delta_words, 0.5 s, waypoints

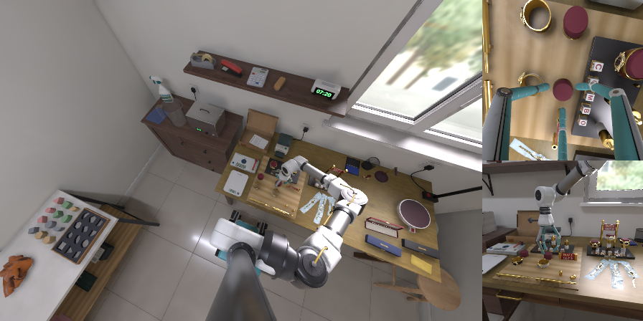R 291 1196 377, 0 100 0, 68 0 74, 62, tips 0 -38 199, 32 19 199, -32 19 199. Base. Camera 1257, 0 91 42, 100 0 0

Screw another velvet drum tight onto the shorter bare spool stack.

R down 24 near 1 tipaway 0 open 1t500500500i500500500m500500500
